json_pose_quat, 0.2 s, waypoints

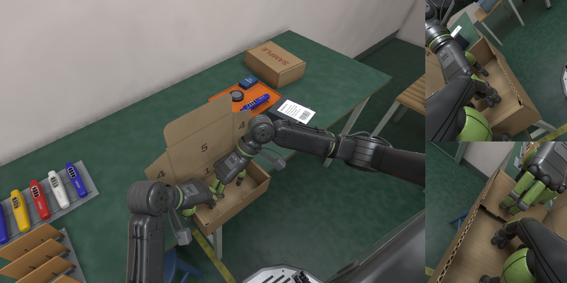R 425 23 767, 1 1 -100, -3 100 1, 51, tips 16 14 124, 24 80 125, 7 81 125, -10 40 66, -21 40 59. L 391 143 806, 4 0 -100, -12 99 0, 50, tips 15 -15 124, 24 -80 125, 6 -81 126, -10 -40 66, -22 -39 60. Base. Camera 117 237 1445, 56 -30 -77, -50 -87 -3
{"right": {"position": [0.425, 0.023, 0.767], "rotation": [0.004, -0.016, 1.000, 0.003], "gripper": 0.051, "thumb": [0.016, 0.014, 0.124], "index": [0.024, 0.080, 0.125], "middle": [0.007, 0.081, 0.125], "ring": [-0.010, 0.040, 0.066], "little": [-0.021, 0.040, 0.059]}, "left": {"position": [0.391, 0.143, 0.806], "rotation": [0.022, -0.059, 0.998, -0.001], "gripper": 0.050, "thumb": [0.015, -0.015, 0.124], "index": [0.024, -0.080, 0.125], "middle": [0.006, -0.081, 0.126], "ring": [-0.010, -0.040, 0.066], "little": [-0.022, -0.039, 0.060]}, "base": [0.000, 0.000, 0.000]}

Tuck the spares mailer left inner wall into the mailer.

{"right": {"position": [0.423, 0.019, 0.760], "rotation": [-0.001, -0.018, 1.000, -0.004], "gripper": 0.031, "thumb": [0.016, 0.027, 0.123], "index": [0.024, 0.075, 0.125], "middle": [0.007, 0.075, 0.124], "ring": [-0.010, 0.040, 0.063], "little": [-0.020, 0.040, 0.056]}, "left": {"position": [0.391, 0.148, 0.803], "rotation": [0.047, -0.058, 0.997, 0.009], "gripper": 0.045, "thumb": [0.015, -0.019, 0.124], "middle": [0.006, -0.080, 0.126], "little": [-0.021, -0.039, 0.060]}}
